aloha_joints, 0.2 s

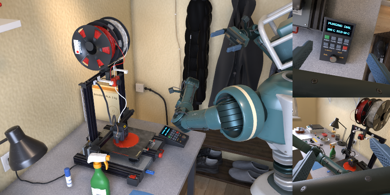R joints 70 24 -33 81 -55 73 -67, 498 -17 1333, -14 99 -7, 92 16 37, 110. L joints 56 9 -50 62 24 -96 -101, 613 145 920, 25 25 -94, 70 -72 -1, 110. Torso joints 468. Camera -634 774 1733, 84 -31 -45, -36 -93 -3
[0.982, 0.150, -0.870, 1.074, 0.413, -1.669, -1.771, 1.00, 1.218, 0.412, -0.580, 1.419, -0.959, 1.268, -1.163, 1.00, 0.468]

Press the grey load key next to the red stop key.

done
